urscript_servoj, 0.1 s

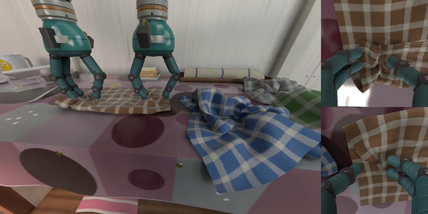R joints 120 33 -84 96 94 -81 -2, 448 51 825, 0 -1 -100, -1 100 -1, 39, tips 0 -29 145, 12 28 146, -12 27 147. L joints 127 82 -107 125 -84 67 -25, 428 231 824, 0 -1 -100, -1 -100 1, 39, tips 0 29 145, 12 -27 147, -12 -27 147. Torso joints 375. Base. Head 6 29. Camera 185 9 925, 87 9 -48, 10 -99 0
servoj([2.0861, 0.5698, -1.4681, 1.6738, 1.6473, -1.4193, -0.0334]) # right
rq_move(176) # right
set_thumb([0.000, -0.029, 0.145]) # right
set_index([0.012, 0.028, 0.146]) # right
set_middle([-0.012, 0.027, 0.147]) # right
servoj([2.2126, 1.4242, -1.8605, 2.1789, -1.4598, 1.1729, -0.4327]) # left
rq_move(176) # left
set_thumb([0.000, 0.029, 0.145]) # left
set_index([0.012, -0.027, 0.147]) # left
set_middle([-0.012, -0.027, 0.147]) # left
set_torso([0.375])
set_base([0.000, 0.000, 0.0000])
set_head([0.1011, 0.4991])

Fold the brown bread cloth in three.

servoj([2.0856, 0.5755, -1.4669, 1.6788, 1.6472, -1.4208, -0.0341]) # right
rq_move(177) # right
servoj([2.2111, 1.4337, -1.8607, 2.1806, -1.4605, 1.1745, -0.4412]) # left
rq_move(178) # left
set_thumb([0.000, 0.028, 0.145]) # left
set_middle([-0.012, -0.028, 0.147]) # left
set_base([0.000, 0.000, 0.0001])
set_head([0.1022, 0.4987])
